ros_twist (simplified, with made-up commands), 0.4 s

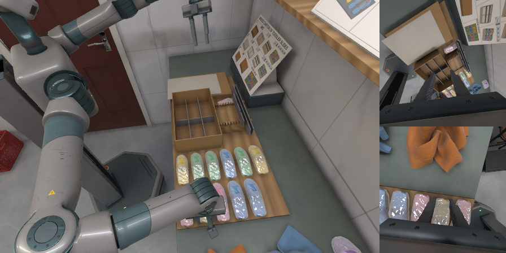R 246 -731 864, 0 0 -100, -86 51 -1, 42. L 694 -164 1189, -14 -37 -92, 61 -77 21, 48. Base. Camera 138 -887 1631, 33 56 -76, 80 -59 -8

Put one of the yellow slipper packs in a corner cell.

right_twist: {linear: {x: 0.028, y: 0.035, z: 0.235}, angular: {x: 0.00, y: 0.00, z: 0.00}}
right_gripper: {position: 0.037}
left_twist: {linear: {x: -0.001, y: 0.000, z: 0.000}, angular: {x: 0.00, y: 0.00, z: 0.00}}
left_gripper: {position: 0.048}
cmd_vel: {linear: {x: 0.000, y: 0.000}, angular: {z: 0.000}}
